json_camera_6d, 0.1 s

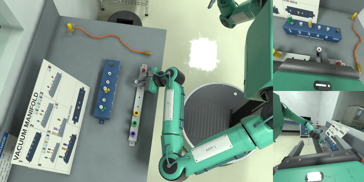R 262 -392 1098, -43 86 -25, -86 -48 -17, 110. L -3 -38 1238, -79 10 60, 15 -92 36, 14. Base. Camera 1217, 0 -36 -93
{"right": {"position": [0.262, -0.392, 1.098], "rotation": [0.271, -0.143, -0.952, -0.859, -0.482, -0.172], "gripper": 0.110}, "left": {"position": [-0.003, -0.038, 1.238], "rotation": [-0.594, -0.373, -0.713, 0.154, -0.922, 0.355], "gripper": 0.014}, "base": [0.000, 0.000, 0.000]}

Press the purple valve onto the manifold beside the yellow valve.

{"right": {"position": [0.261, -0.392, 1.098], "rotation": [0.271, -0.142, -0.952, -0.859, -0.482, -0.173], "gripper": 0.110}, "left": {"position": [-0.050, -0.050, 1.220], "rotation": [-0.593, -0.373, -0.714, 0.154, -0.923, 0.354], "gripper": 0.000}, "base": [0.000, 0.000, 0.000]}
